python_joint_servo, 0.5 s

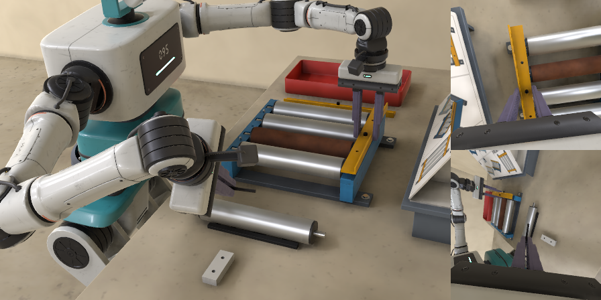R joints 65 77 -38 88 -51 104 -156, 400 -346 235, 0 71 -71, 0 -71 -71, 5. L joints 91 17 -82 62 87 -98 -52, 577 118 99, 0 0 -100, -99 12 0, 32. Torso joints 281. Base. Camera 677 -1054 755, -31 80 -51, 95 32 -8
right.servo_j([1.135, 1.341, -0.665, 1.536, -0.888, 1.821, -2.723])
right.gripper.move(0.005)
left.servo_j([1.595, 0.296, -1.426, 1.080, 1.518, -1.718, -0.912])
left.gripper.move(0.032)
torso.move(0.281)
base.move(0.000, 0.000, 0.000)

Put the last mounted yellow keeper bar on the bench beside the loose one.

right.servo_j([1.134, 1.342, -0.665, 1.537, -0.888, 1.821, -2.723])
right.gripper.move(0.000)
left.servo_j([1.626, 0.286, -1.409, 1.061, 1.528, -1.754, -0.918])
left.gripper.move(0.000)
